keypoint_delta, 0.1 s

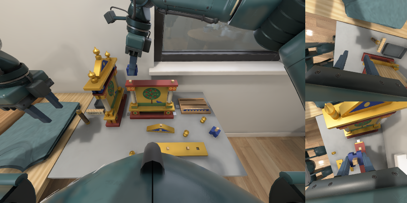R -76 188 356, -26 96 0, -1 0 100, 35. L -328 261 207, 0 100 0, -1 0 100, 48. Base. Head 0 46. Camera 492, 0 72 70, 100 0 0

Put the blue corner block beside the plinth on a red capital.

R501517513501500510501500490 L500500500 B500500500
